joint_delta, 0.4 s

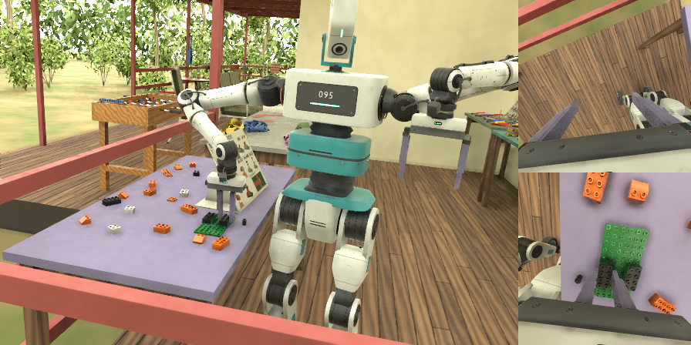R joints 52 73 -96 130 -123 71 51, 229 -299 29, -12 -3 -99, 22 -98 0, 30. L joints -3 113 12 125 114 -83 36, 328 362 325, 0 0 -100, 0 -100 0, 128. Torso joints 400. Base. Camera 1544 430 618, -88 -41 -26, -44 90 7

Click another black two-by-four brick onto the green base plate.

R483488492476481477494490 L491506507497504503500500 B500500500
